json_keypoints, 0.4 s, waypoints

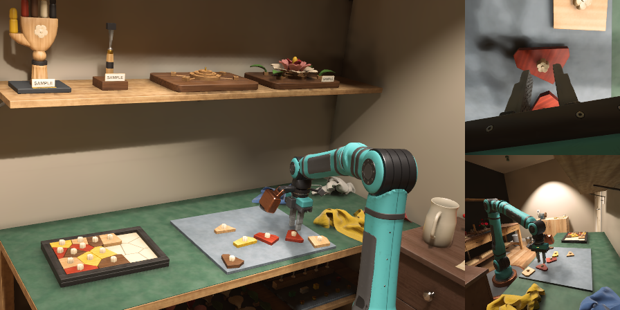R 625 -211 66, 0 0 -100, -99 12 0, 30. Camera -676 1107 896, 76 -58 -30, -58 -81 10
{"arm": {"points": [624.4, -211.9, 185.7, 649.3, -214.6, 65.7, 599.7, -208.4, 65.7]}}

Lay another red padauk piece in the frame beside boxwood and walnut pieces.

{"arm": {"points": [624.1, -211.0, 157.7, 648.9, -214.0, 37.7, 599.3, -207.8, 37.7]}}
